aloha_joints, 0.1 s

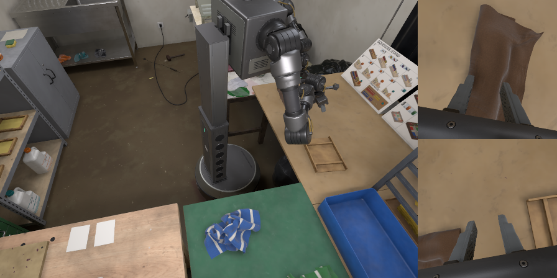R joints 3 32 -40 127 29 -93 33, 428 -270 990, 47 -12 -88, -24 -97 0, 34. L joints 75 2 -125 76 -35 3 60, 463 -26 903, -10 -33 -94, -96 28 0, 42. Torso joints 944. Base. Camera -466 -912 1864, 21 60 -77, 93 -37 -4
[1.311, 0.028, -2.174, 1.331, -0.618, 0.059, 1.050, 0.38, 0.056, 0.565, -0.697, 2.222, 0.503, -1.623, 0.571, 0.31, 0.944, 0.000, 0.000, 0.000]

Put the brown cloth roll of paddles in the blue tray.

[1.313, 0.000, -2.185, 1.318, -0.649, 0.038, 1.068, 0.72, 0.054, 0.564, -0.695, 2.222, 0.505, -1.622, 0.568, 0.31, 0.944, 0.000, 0.000, 0.000]
